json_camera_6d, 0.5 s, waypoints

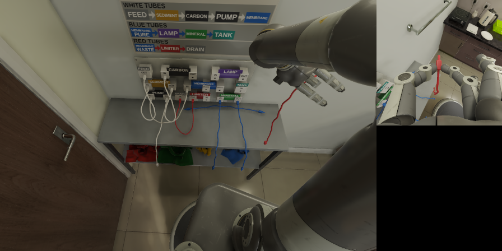R 422 -165 639, 77 12 63, 36 72 -59, 7, tips 0 -17 175, 30 94 176, 0 13 177, -30 95 176. Base. Head 22 60. Camera 1770, 0 -50 -86
{"arm": {"position": [0.422, -0.165, 0.639], "rotation": [0.529, -0.678, -0.510, 0.364, 0.724, -0.586], "gripper": 0.007, "thumb": [0.000, -0.017, 0.175], "index": [0.030, 0.094, 0.176], "middle": [0.000, 0.013, 0.177], "ring": [-0.030, 0.095, 0.176]}, "base": [0.000, 0.000, 0.000], "head": [0.382, 1.044]}

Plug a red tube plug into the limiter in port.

{"arm": {"position": [0.273, -0.093, 0.593], "rotation": [0.442, -0.875, -0.198, 0.660, 0.467, -0.589], "gripper": 0.000, "thumb": [0.000, 0.003, 0.165], "index": [0.030, 0.095, 0.176], "middle": [0.000, -0.019, 0.159], "ring": [-0.030, 0.096, 0.176]}, "base": [0.000, 0.000, 0.000], "head": [0.382, 1.043]}
